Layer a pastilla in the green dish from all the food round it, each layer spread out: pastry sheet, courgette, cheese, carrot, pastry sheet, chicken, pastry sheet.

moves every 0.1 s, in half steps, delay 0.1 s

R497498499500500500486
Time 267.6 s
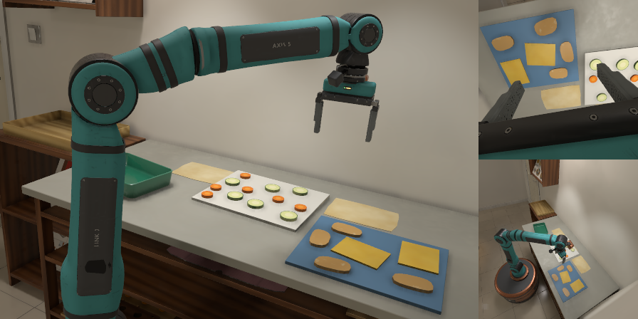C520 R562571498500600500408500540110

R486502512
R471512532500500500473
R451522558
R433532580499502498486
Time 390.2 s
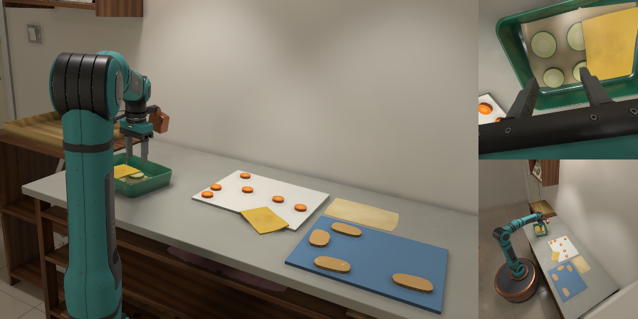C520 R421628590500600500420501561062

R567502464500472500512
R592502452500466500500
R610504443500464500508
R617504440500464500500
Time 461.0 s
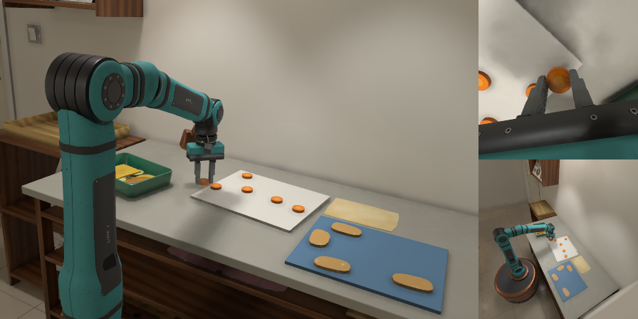C520 R476637576500600500407500463033

R380470533
R375486535
R372496534501500502500
R370498535
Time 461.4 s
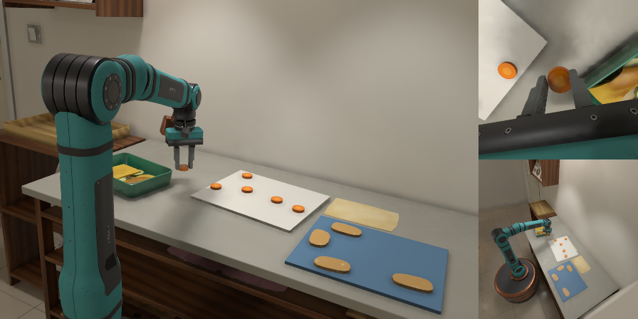C520 R458630582501600499407501463033

R370498535
R368498536
R370498535
R370500535
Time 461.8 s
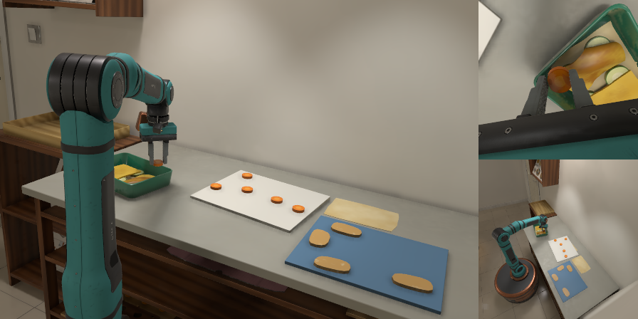C520 R436629588501600500407501463032

R370498535
R370500535
R370498535
R373498536
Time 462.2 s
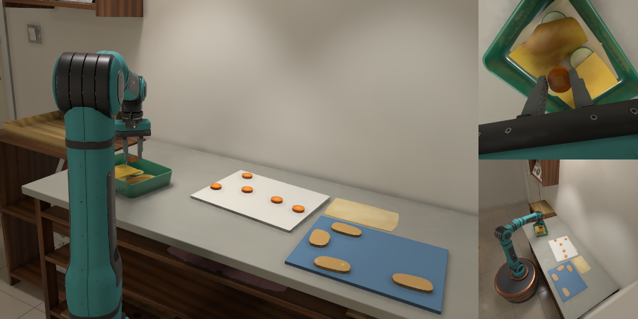C520 R414629595501600500407501463032

R386498532
R408498526
R443500515
R471498505
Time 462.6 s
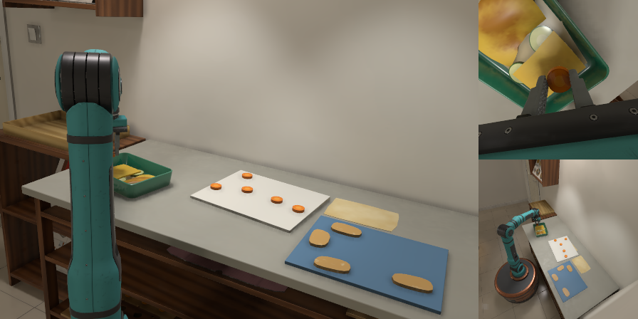C520 R393629601501600500407501463032

hold
hold
hold
R502520499
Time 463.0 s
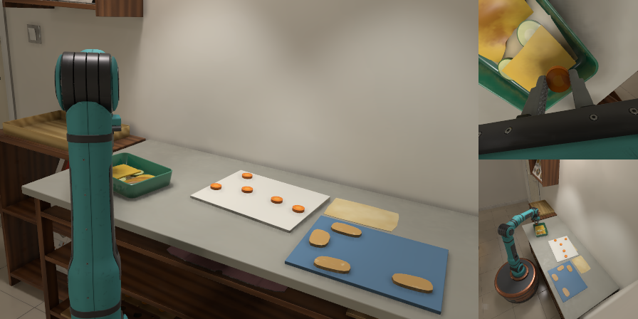C520 R391629602500600500407500463032

R502542499503500501500
R501562497
R501564497
R503556496
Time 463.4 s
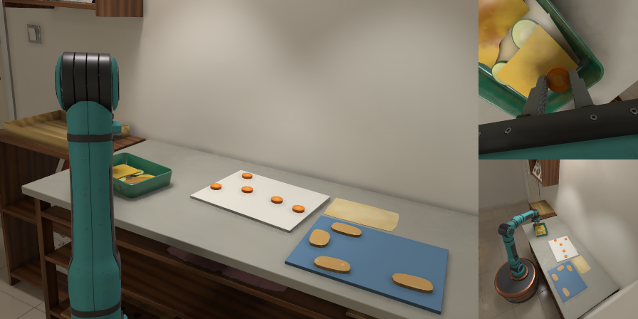C520 R391638602500600501407500463032

R501544497
R501530497
R501518497500502500509
R501508497
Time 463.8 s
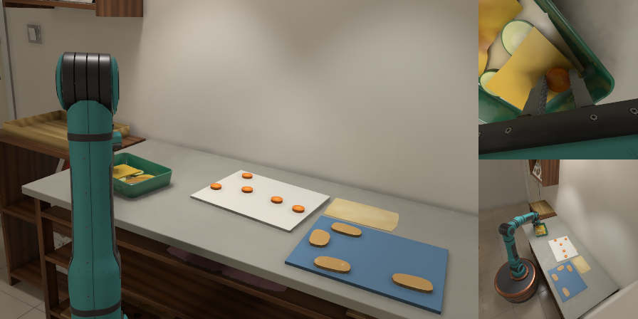C520 R391645602500600501407500463041

hold
hold
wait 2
R508472498
R521448497500498500503
